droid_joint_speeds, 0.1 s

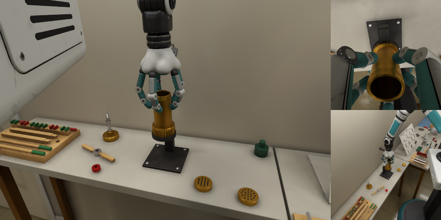R joints 26 43 114 0 23 147, 478 -208 201, 0 0 -100, -99 -11 0, 51, tips 0 -34 146, 31 -12 146, 22 24 146, -15 30 147, -34 -5 147. Torso joints 910. Base. Camera -68 -163 433, 90 -9 -42, -12 -99 -5

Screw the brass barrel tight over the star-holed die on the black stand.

[0.00, -0.14, 0.04, 0.00, 0.10, 0.00, 0.59, 0.000, 0.000, 0.000, 0.000, 0.000, 0.000, -0.006, 0.016, 0.000, -0.010, -0.014, 0.000, 0.020, -0.007, 0.009, 0.000, 0.000, 0.000, 0.00]
